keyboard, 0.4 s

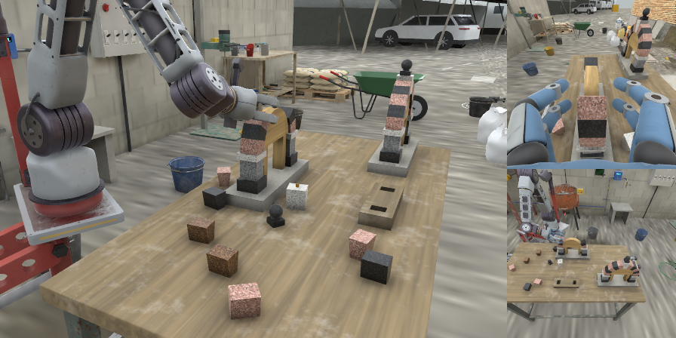R 8 202 933, 42 32 85, 90 -2 -44, 65, tips 18 -41 146, 18 41 146, -18 41 146, -18 -41 146. Base. Camera 423, 0 35 94, 100 0 0

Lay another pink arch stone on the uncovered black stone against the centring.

> d6 r31 s39 k3 l1
